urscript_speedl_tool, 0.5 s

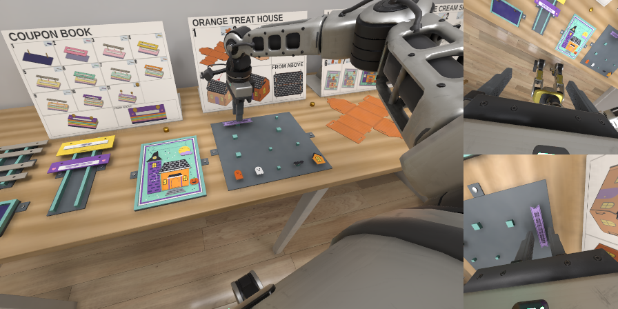R 19 361 502, 0 100 0, -25 0 97, 29. L -306 -47 127, 0 100 0, 89 0 46, 110. Base. Head -27 48. Camera 407, 0 75 67, 100 0 0

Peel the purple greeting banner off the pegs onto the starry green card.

speedl(in_tool([0.000, 0.000, 0.039, 0.00, 0.00, 0.00]), a=5) # right
rq_move(188) # right
speedl(in_tool([0.000, 0.000, 0.000, 0.00, 0.00, 0.00]), a=5) # left
rq_move(0) # left
set_base([0.000, 0.000, 0.000])
set_head([0.00, 0.00])
